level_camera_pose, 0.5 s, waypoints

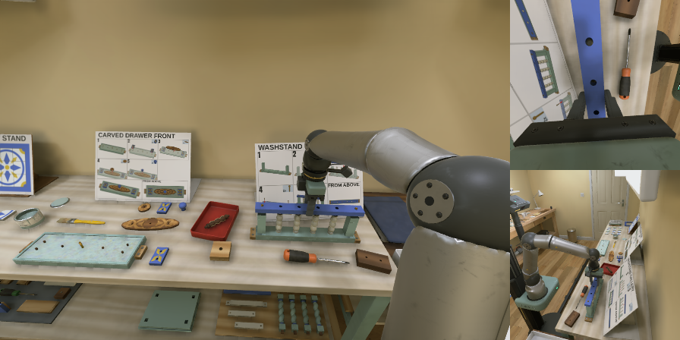R 173 448 506, 0 100 0, -5 0 -100, 33. Camera 583, 0 52 86, 100 0 0
R543612376500600500495500400033

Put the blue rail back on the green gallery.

R543614376500600500495500400000
